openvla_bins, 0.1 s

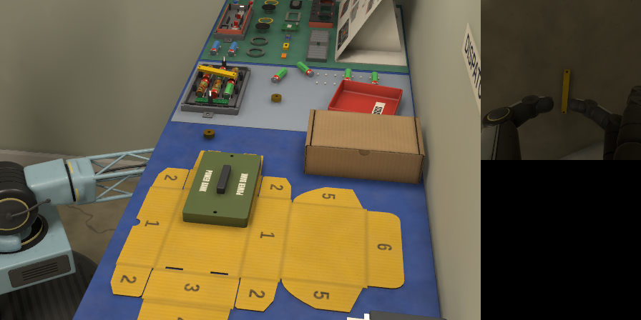R 227 387 2184, 0 82 57, 71 -40 58, 22, tips 0 -24 158, 30 123 158, 0 21 160, -30 125 157. Base. Camera 1610, 0 -82 -57

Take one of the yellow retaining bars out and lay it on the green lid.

128 128 128 128 128 128 37 128 128 128 128 128 128 128 128 128 128 128 128 131 128 128
